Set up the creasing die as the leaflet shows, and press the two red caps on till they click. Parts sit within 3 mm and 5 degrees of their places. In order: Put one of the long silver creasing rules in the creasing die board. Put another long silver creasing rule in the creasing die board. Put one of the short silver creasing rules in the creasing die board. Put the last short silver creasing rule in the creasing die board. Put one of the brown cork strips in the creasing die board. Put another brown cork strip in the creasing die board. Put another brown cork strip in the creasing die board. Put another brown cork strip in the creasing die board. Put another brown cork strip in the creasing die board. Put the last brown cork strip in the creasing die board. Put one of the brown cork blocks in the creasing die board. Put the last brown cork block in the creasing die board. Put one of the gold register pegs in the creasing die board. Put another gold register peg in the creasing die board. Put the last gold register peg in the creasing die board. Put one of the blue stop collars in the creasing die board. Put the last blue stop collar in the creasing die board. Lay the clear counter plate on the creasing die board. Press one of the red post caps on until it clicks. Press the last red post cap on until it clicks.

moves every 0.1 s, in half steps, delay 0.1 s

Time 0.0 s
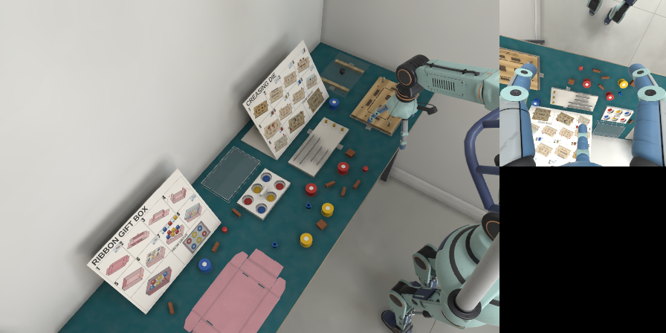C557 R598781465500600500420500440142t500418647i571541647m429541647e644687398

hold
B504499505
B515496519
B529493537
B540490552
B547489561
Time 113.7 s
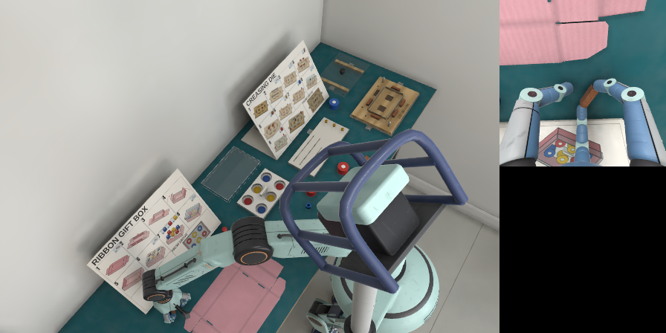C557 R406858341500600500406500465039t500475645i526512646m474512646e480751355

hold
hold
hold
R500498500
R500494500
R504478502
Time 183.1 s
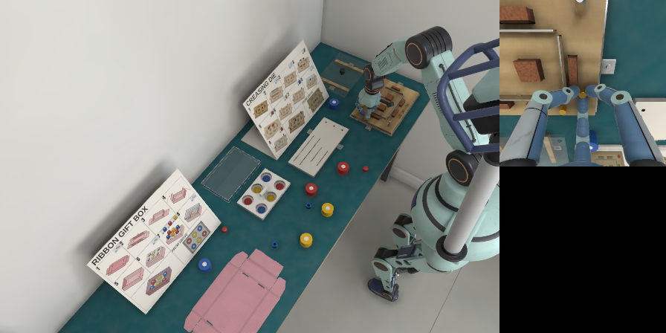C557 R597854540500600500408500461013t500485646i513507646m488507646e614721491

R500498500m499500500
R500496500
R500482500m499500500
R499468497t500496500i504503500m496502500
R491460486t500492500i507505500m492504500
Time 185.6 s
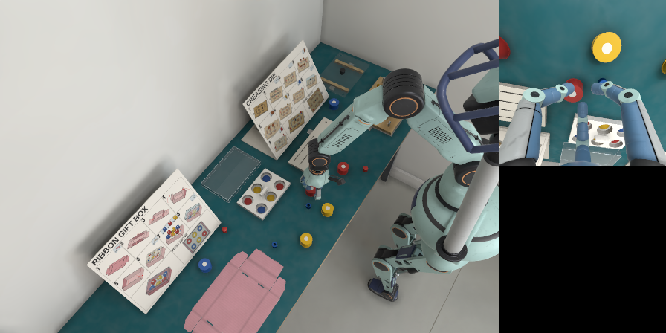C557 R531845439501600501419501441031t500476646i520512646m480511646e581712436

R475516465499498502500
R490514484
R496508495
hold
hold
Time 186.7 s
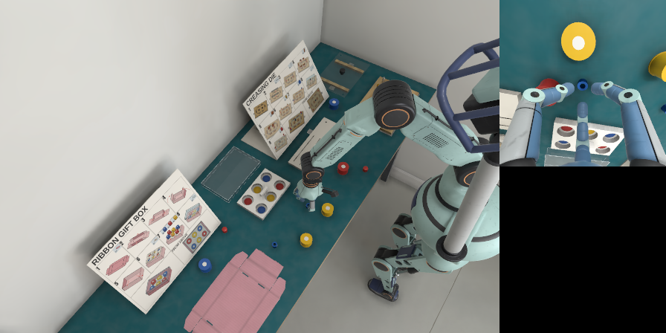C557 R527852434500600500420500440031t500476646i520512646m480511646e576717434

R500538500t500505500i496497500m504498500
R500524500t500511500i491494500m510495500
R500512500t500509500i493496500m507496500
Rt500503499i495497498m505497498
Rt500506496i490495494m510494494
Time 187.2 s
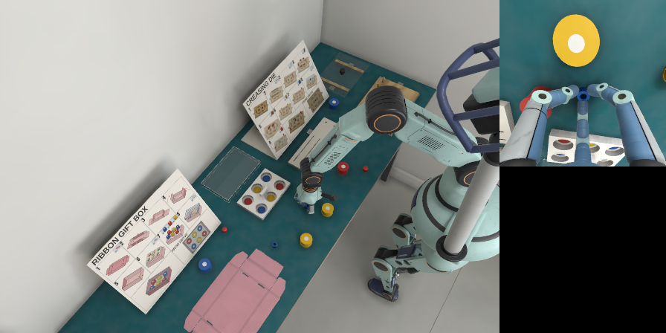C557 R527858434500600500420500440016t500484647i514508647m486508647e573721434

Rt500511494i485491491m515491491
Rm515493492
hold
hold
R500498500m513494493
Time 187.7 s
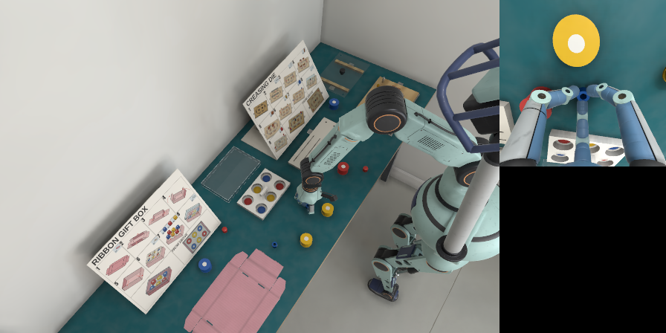C557 R527858434500600500420500440013t500486645i514507645m487507645e573721434

R500492500
R504476502
R511458510500504500500
R526448527500516500500
R546446546498526499500
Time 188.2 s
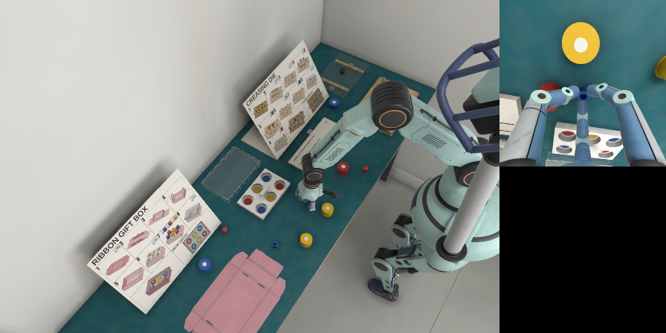C557 R530850437499600500417500444013t500486645i514507645m487507645e579715435

R567462566498538499500
R583482583501548498500
R589494589501552498500
R591498590501552498500
R594500592501554498500
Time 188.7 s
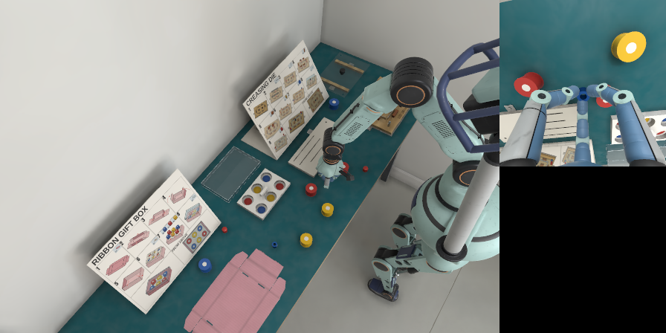C557 R552845458500600500401500484013t500486645i514507645m487507645e592705447

R593500593500554500500
R592500593501552498500
R593500591501552498500
R593502591501552498500
R590500592501552498500
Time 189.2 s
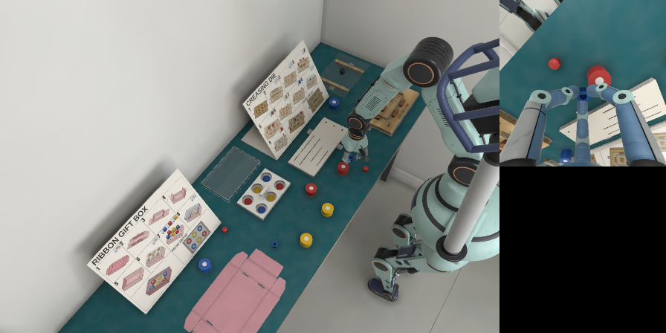C557 R577845483499600499406500534013t500486645i514507645m487507645e604702460

R592500593501554498500
R593500591501552498500
R594500592501552498500
R593500593501552498500
R590502592501552498500
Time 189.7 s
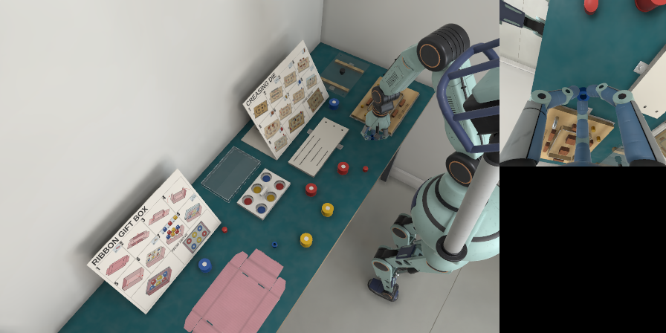C557 R602844507499600499433500575013t500486645i514507645m487507645e617703473

R586502587502550496500
R570500570502540496500
R554500553503530499500
R529500531503518499500
R511500513
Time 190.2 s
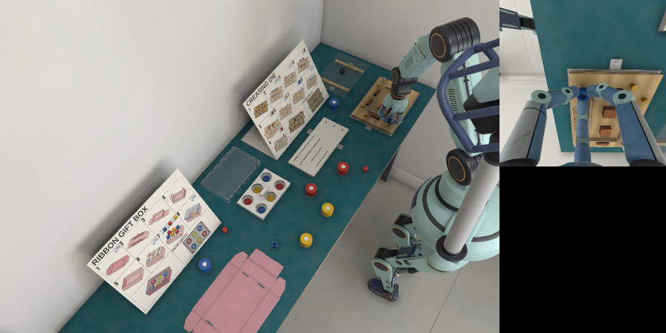C557 R618844523499600500461500592013t500486645i514507645m487507645e625706481

R503500504
hold
hold
hold
R500502500i486491492m514495493
R500504500
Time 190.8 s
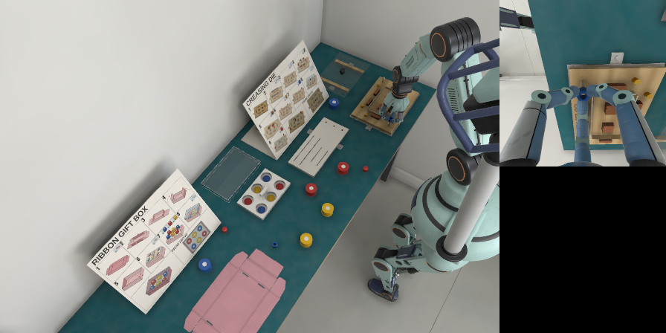C557 R619845524500600500462500593013t500486645i514507645m487507645e626706482

R498504499
R499504497
R499508497
R500510500
R499510502
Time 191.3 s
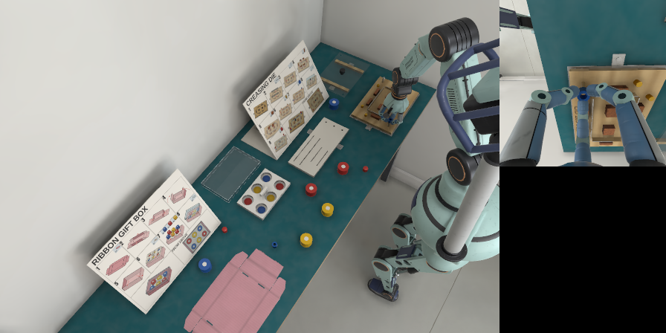C557 R619846524500600500462500593013t500486645i514507646m488507645e625707483

R500510500
R500512500
R500512500
R500512500
R498512499
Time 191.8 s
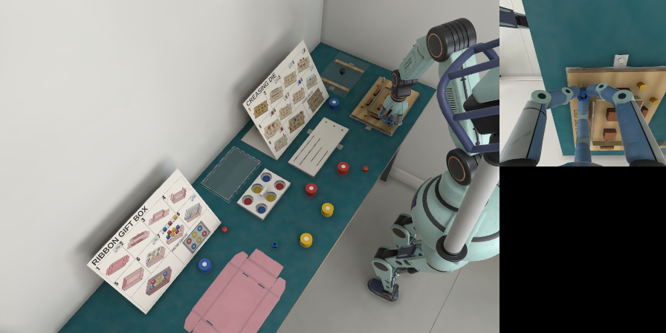C557 R619849524500600500462500593013t500486645i514507646m488507645e625709485

R498512499i484492491m512494493
R500512500
R500512500
R498510499
R498510499
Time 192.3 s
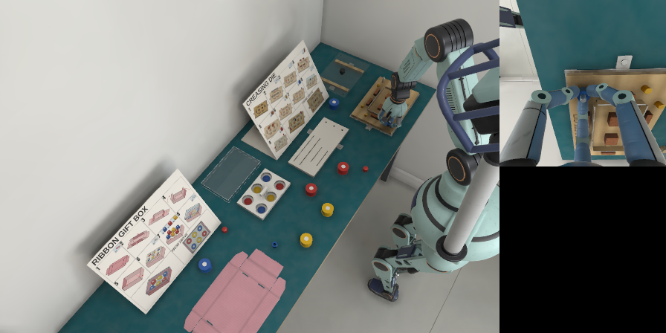C557 R619853524500600500462500593013t500486645i513507645m487507645e624711487

R500512500
R500510500
hold
hold
Rt500507496i489493494m510496495
Rt500502499i496498498m504498499
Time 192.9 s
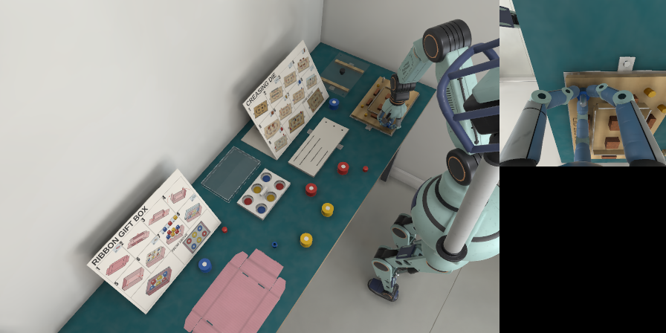C557 R619854524500600500462500593014t500486645i513507645m487507645e624712488

Rt500499500i501501500m499500500
Rt500497500i503502500m497502500
hold
hold
hold
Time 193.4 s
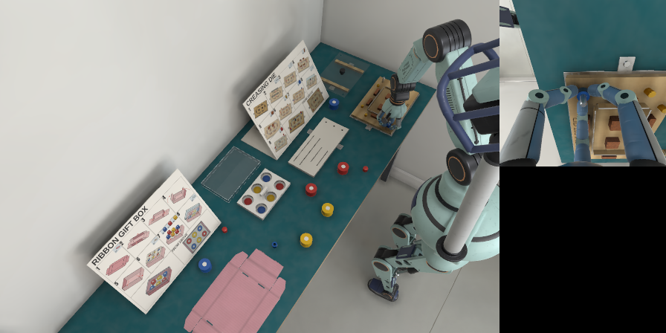C557 R619854524500600500462500593020t500483645i516509645m484509645e624712488

R500498500t500499500
R500492500
R500476500t500498501i501501501
R498462499t500496501i503502501m497502501
R495452493498498499500t500496501i503502501m496503501
R487452486498494499500t500496501i503502501
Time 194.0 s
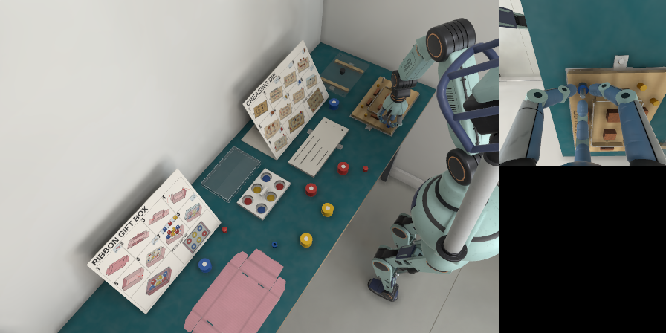C557 R618847523500600500462500592026t500479646i518511646m482510646e625707483

R467468467500484500500
R445486445499474502500
R426496426499466502500
R416500414500462500500
R411500407500458500500
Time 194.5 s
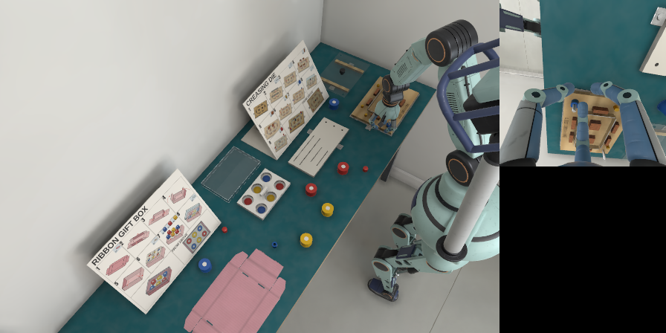C557 R603842508500600500440500580030t500477647i520512647m480512646e618702472

R410500408498456499500
R408500407497456501500
R409500406499456502500
R410500408499458502500
R407500405497456501500
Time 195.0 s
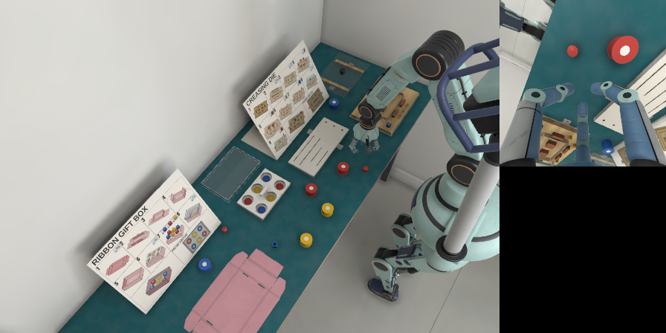C557 R579842482501600501413500549030t500477647i520512647m480512646e606700459

R408500407497456501500
R408500407499456502500
R409500406499458502500
R407500405497456501500
R408500407497456501500
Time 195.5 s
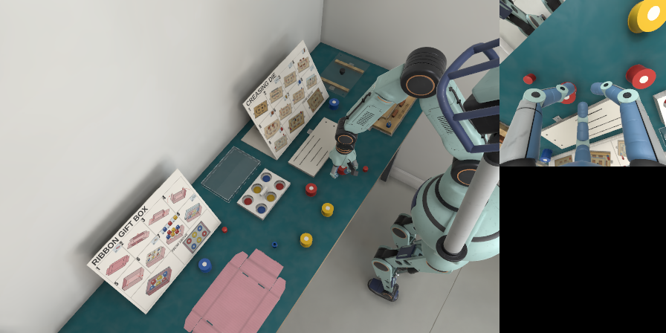C557 R554842457501600501401501510030t500477647i520512647m480512646e594703446

R408502407497456501500
R408500407499458502500
R408500407499458502500
R409500406497456501500
R408502407497456501500
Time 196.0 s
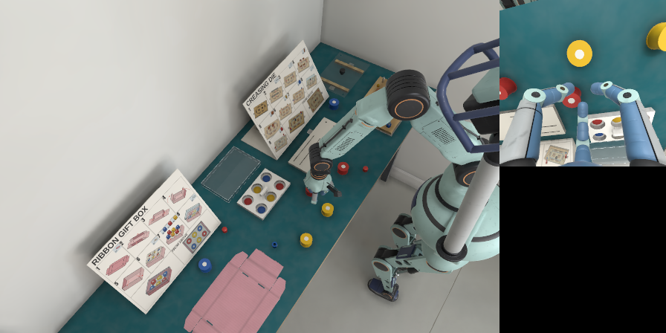C557 R529842432501600500405501470030t500477647i520512647m480512646e582710433

R408500407499458502500
R410500408499458502500
R411500407499456502500
R412502409499458502500
R418508415499462502500
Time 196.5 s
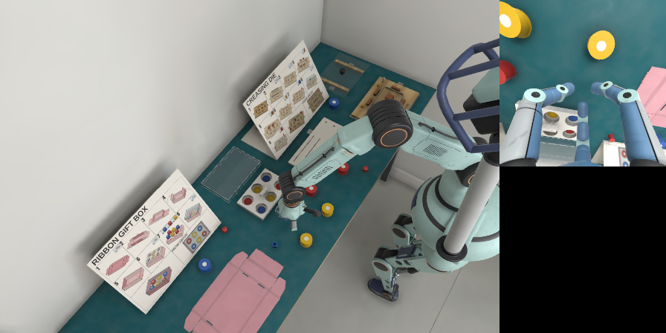C557 R505842407501600500424501435030t500477647i520512647m480512646e571724419

R429516427499466502500
R452524450499476502500
R472526472499486502500
R488518489
R496510498
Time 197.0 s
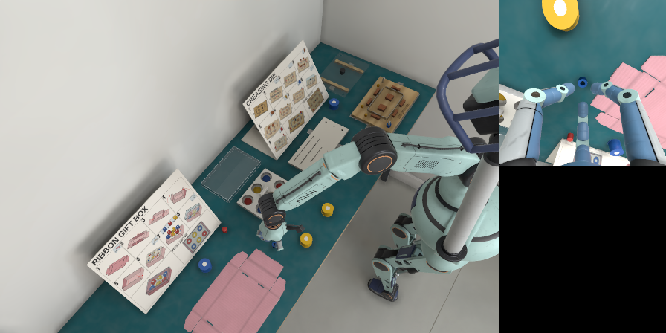C557 R493847395500600500439501421030t500477647i520512647m480512646e564737412

hold
hold
hold
R500502500
R500506500
R499520502
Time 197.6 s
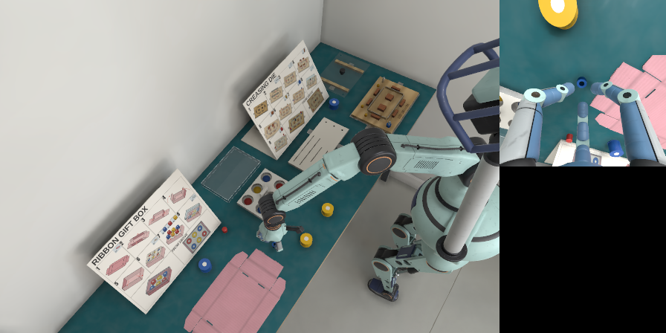C557 R493848395500600500438500421030t500477647i520512647m480512646e564738412

R499534502
R501540503
R502538501t500506500i495497500m505497500
R500526500t500504500i498499499m501499500
R500512500t500506498i492495497m507496498
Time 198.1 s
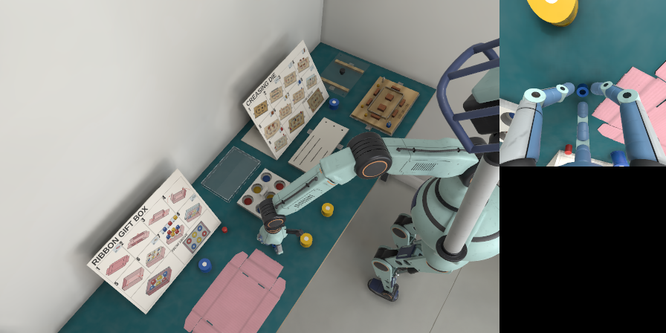C557 R493857395500600500438500421026t500479647i518511647m482511646e562743411

Rt500505500i495497500m504498500
Ri497498501
Rt500501501i502501501m498501501
Rt500503498i495497497m505497497
Rt500507495i489494493m511493493
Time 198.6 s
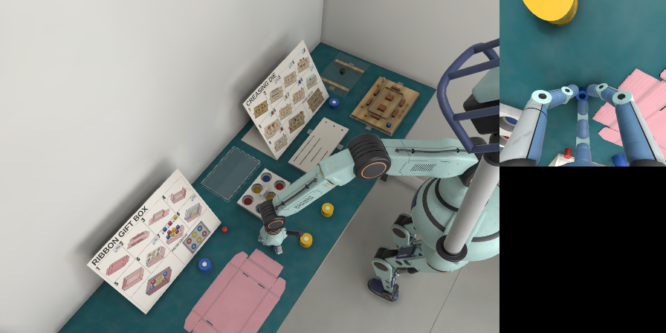C557 R493858395500600500438500421018t500484647i514508647m485509647e562744411

Rt500509495i487493493m513492493
Ri489494494
R500498500
R500494500t500509496
R501478503i489494494m513493493
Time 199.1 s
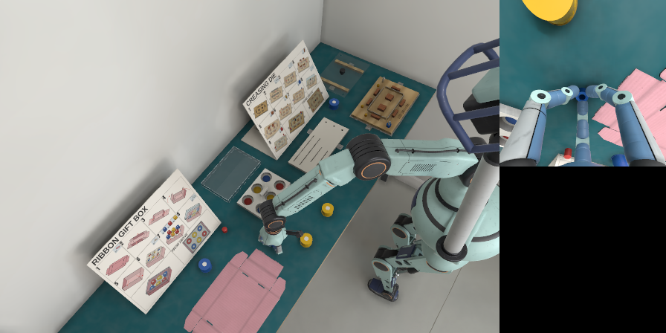C557 R493858395500600500438500421014t500485645i512507645m486508645e562743411

R507462508500502500500t500509495
R519448528500508500500
R533444549500514500500t500510495i488494494
R550460573498520499500i488494493m514492492
R560478592499524497500
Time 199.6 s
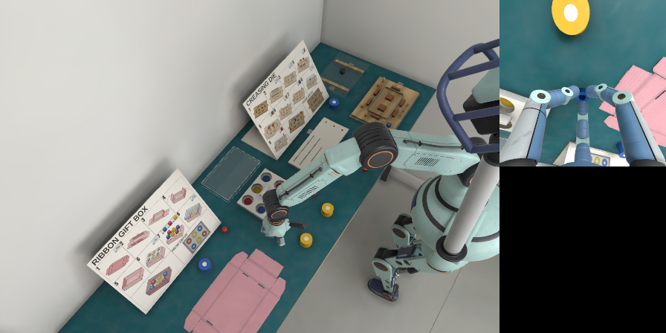C557 R498846403499600500433499426014t500486645i512507645m486508645e568729418

R567492602501526498500
R570498604501528498500
R570500604501528498500
R570500604501528498500
R570500604501528498500
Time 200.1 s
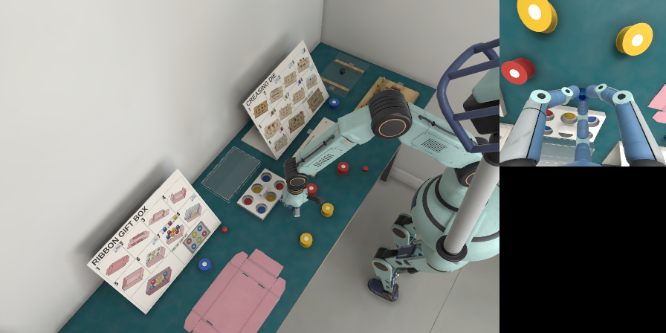C557 R517844430500600500416500445014t500486645i512507645m486508645e577717433

R570500604501530498500
R569500606500530500500
R571500607500528500500
R572500605501528498500
R570500604503528499500
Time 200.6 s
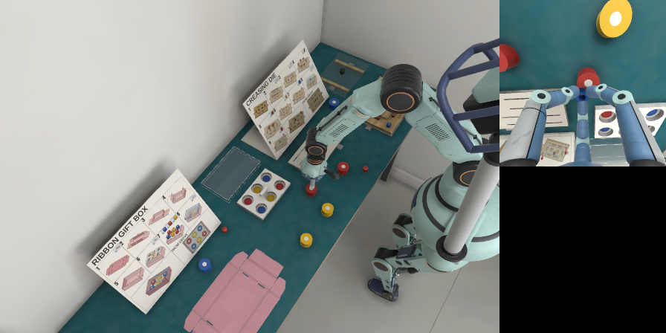C557 R536844459499600499405499470014t500486645i512507645m486508645e586710448

R570500604503528499500
R570500604501528498500
R571500607501528498500
R569500606501528498500
R570500604501528498500
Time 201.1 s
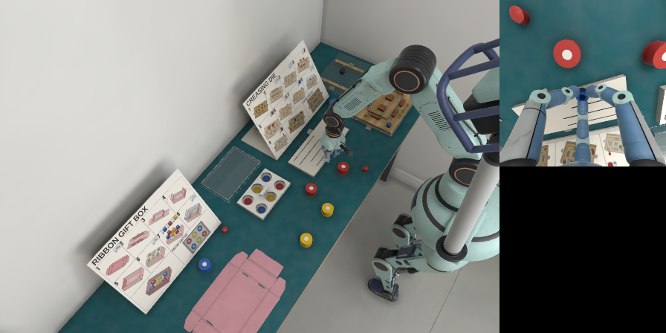C557 R555844487500600499400500496014t500486645i512507645m486508645e596709462

R570500604501528498500
R568500603503528499500
R570500604503528499500
R570500604501530498500
R570500604501530498500
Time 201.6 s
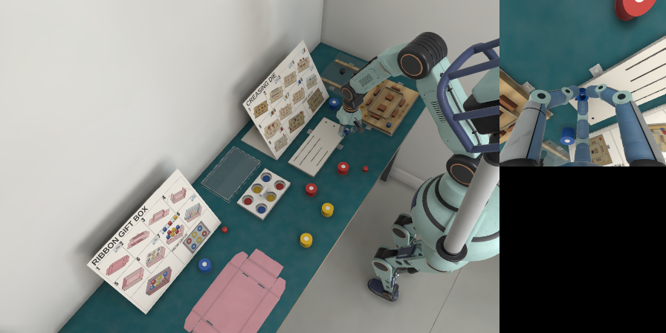C557 R575844515500600499403500523014t500486645i512507645m486508645e606711476

R572502605501528498500
R570500604503528499500
R570500604503528499500
R570500604500528500500i488495494m513492493
R570500604500528500500
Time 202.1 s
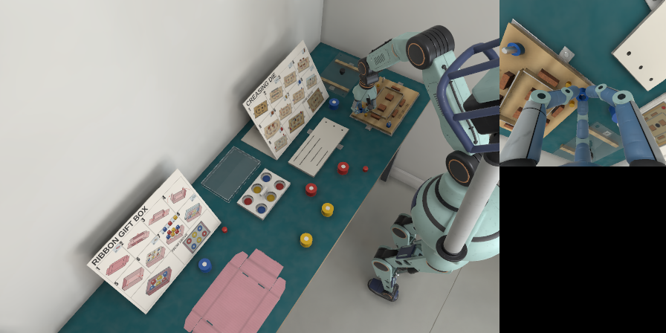C557 R594844544500600499412500548014t500486645i512507645m486508645e616719491

R570500604503528499500
R572500605503528499500
R571500602503528499500
R567500600501528498500
R565500597501526498500
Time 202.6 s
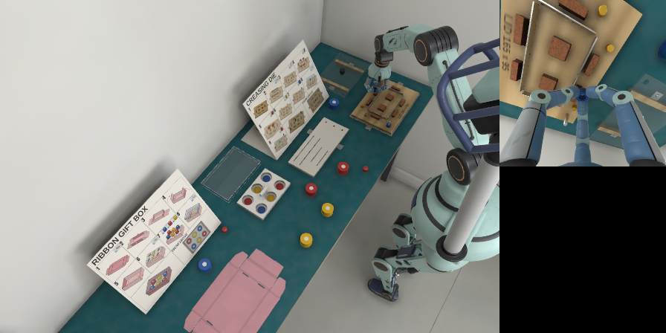C557 R613844572500600499428500570014t500486645i512508645m486508645e627733504

R553502577503522499500
R537502555502516501500
R520500531502508501500
R509500514i489494494m514493492
hold
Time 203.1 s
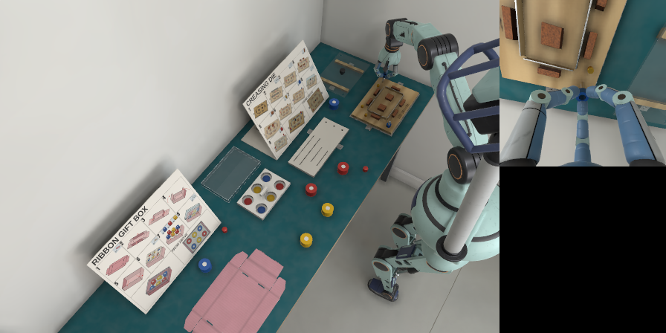C557 R624845588500600499439500580014t500486645i512508645m486508645e632743511

hold
hold
R498500499501502498500
R498502499t499510495
R497504496
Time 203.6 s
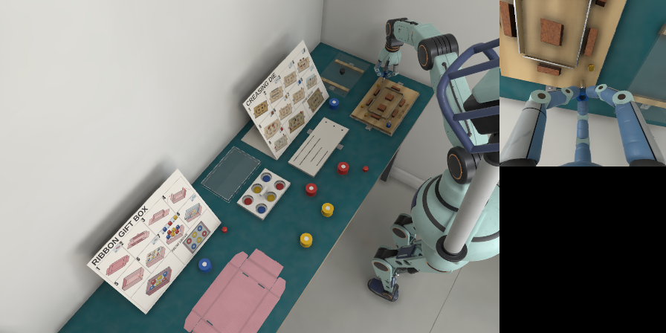C557 R623845588500600500440500580014t500486645i512507645m486508645e632743510

R497506496
R496506498
R498510499
R500512500
R500512500
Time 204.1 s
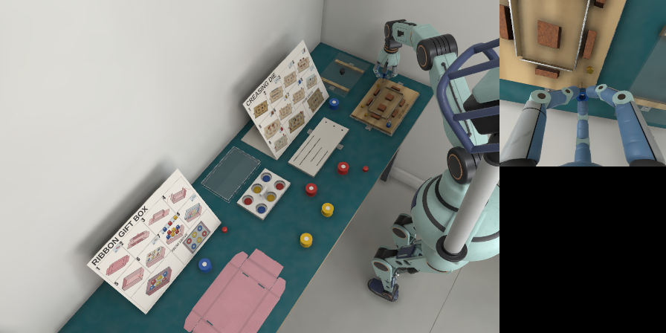C557 R623847587501600500440500580014t500486645i512507645m486508645e632744511

R500510500
R500512500
R498512499
R498512499t499508495i492495496m512494494
R501512498t499509495i491495496m513493494
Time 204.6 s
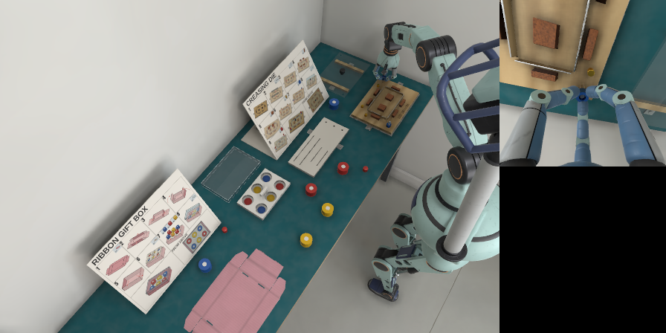C557 R623850588501600500440500580014t500486645i512507645m486508645e632746511

R500512500t499510495i490494495m514492493
R498512499
R498512499t499508497i491495496m512493494
R498510499t499507497i493496497m511494495
R498510499t499508496i492495496m512494494
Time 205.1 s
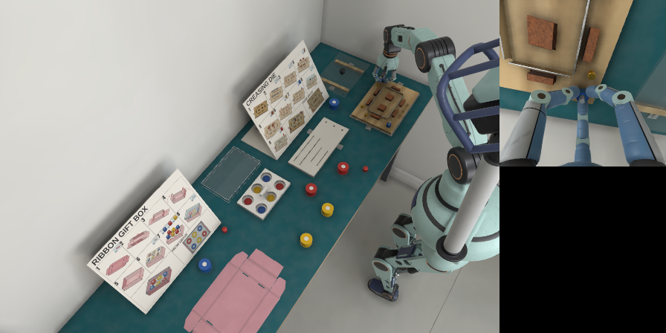C557 R623853587501600500440500580014t500486645i512508645m486508646e632748512

R498510499t499510495i490494494m514493492
Rt499510495i489494494m515492492
Rt499510495
Rt499510495
hold
Rt499505497i495497497m508496496
